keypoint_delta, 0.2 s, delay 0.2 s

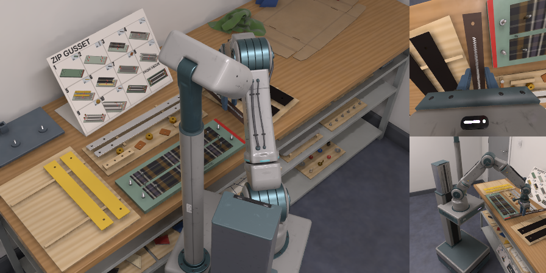R 92 1304 1413, 1 100 2, -81 1 -59, 31. Base. Camera 1379, 0 72 69, 100 0 0

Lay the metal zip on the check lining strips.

R429500412503501472496500523 B500500500
